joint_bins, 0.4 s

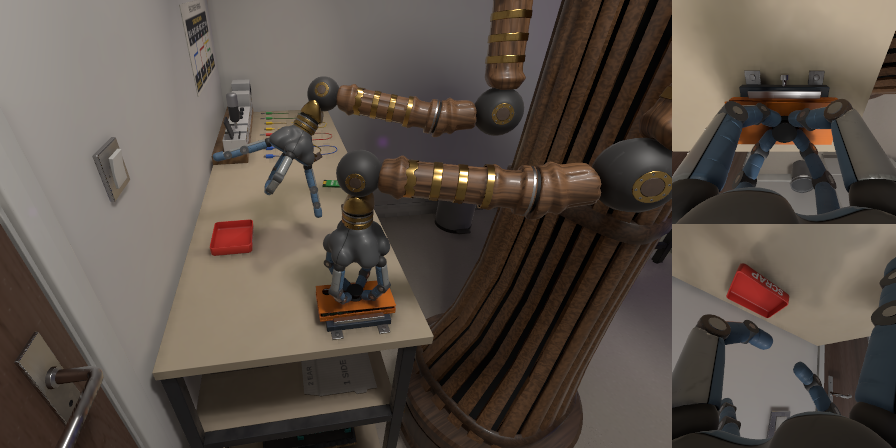R joints 80 -15 -41 110 20 -72 -110, 592 -396 968, 64 8 -77, 29 90 33, 48, tips 0 -34 163, 146 0 158, 0 34 163, -144 0 159. L joints -10 13 -33 79 7 -90 68, 518 -82 853, 0 0 -100, -91 -42 0, 27, tips 0 22 172, 20 1 172, 2 -25 174, -26 4 174. Torso joints 630. Base. Camera 837 400 1415, -41 -72 -56, -87 49 1

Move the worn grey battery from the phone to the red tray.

126 124 129 130 126 129 128 63 128 128 128 128 128 128 128 128 128 128 128 128 129 128 129 133 128 123 128 16 128 128 128 128 128 128 128 128 128 128 128 128 128 128 128 128
